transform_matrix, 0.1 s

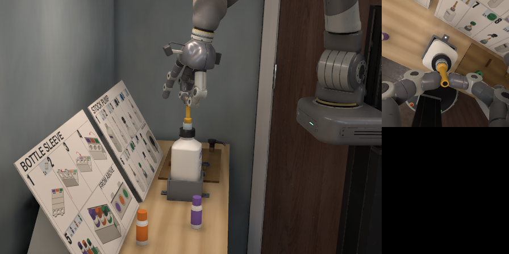R 528 106 271, 18 -3 -98, 28 -96 8, 6, tips 0 -17 157, 30 95 176, 0 13 159, -30 94 176. Camera 647 1449 575, -9 -96 -27, -100 9 3
matrix: 0.943 0.280 0.183 0.528 0.290 -0.956 -0.032 0.106 0.166 0.083 -0.983 0.271; gripper: 0.006; thumb: 0.000 -0.017 0.157; index: 0.030 0.095 0.176; middle: 0.000 0.013 0.159; ring: -0.030 0.094 0.176

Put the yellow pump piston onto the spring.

matrix: 0.942 0.280 0.184 0.528 0.291 -0.956 -0.032 0.106 0.167 0.083 -0.982 0.261; gripper: 0.000; thumb: 0.000 -0.011 0.154; middle: 0.000 0.003 0.154
